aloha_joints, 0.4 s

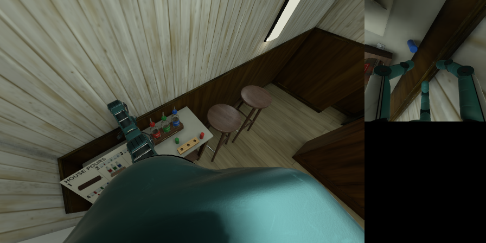R joints -13 40 56 0 -113 0, 606 122 986, 40 9 -91, 89 20 41, 55, tips 0 -36 152, 31 18 152, -31 18 152. Torso joints 835. Base. Camera 92 -28 1715, 47 -22 -85, -41 -91 0
[-0.231, 0.699, 0.985, -0.001, -1.964, 0.008, 0.37, 0.000, -0.036, 0.152, 0.031, 0.018, 0.152, -0.031, 0.018, 0.152, 0.835, 0.000, 0.000, 0.000]

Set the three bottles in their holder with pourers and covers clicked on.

[-0.231, 0.701, 0.977, -0.001, -1.957, 0.008, 0.38, 0.000, -0.036, 0.152, 0.031, 0.018, 0.152, -0.031, 0.018, 0.152, 0.796, 0.000, 0.000, 0.000]
